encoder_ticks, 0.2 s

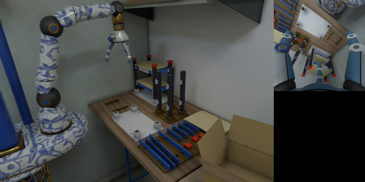R joints 28 9 26 78 -4 93 -93, 466 -45 399, 0 0 -100, 0 100 0, 142, tips 0 -82 147, 71 41 147, -71 41 147. Torso joints 577. Base. Camera -32 -977 649, 48 78 -40, 83 -55 -7
2368,2156,2341,2938,2001,3109,991,142,0,-82,147,71,41,147,-71,41,147,577,0,0,2048

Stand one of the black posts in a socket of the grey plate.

2370,2154,2341,2939,2003,3108,989,142,0,-82,147,71,41,147,-71,41,147,577,15,30,2037
